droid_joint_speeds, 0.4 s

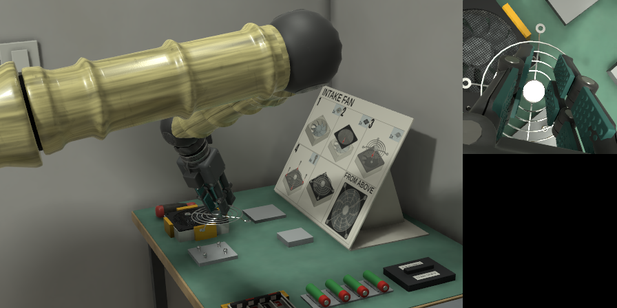R joints 98 20 65 107 -122 -57 -99, 746 109 87, 47 18 -86, 35 -94 -1, 25. Torso joints 678. Base. Camera -109 -1119 631, 57 78 -28, 80 -60 -6

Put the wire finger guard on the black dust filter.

[-0.05, -0.29, 0.07, -0.14, 0.03, -0.10, 0.11, 1.00, -0.001, 0.000, 0.000, 0.000]
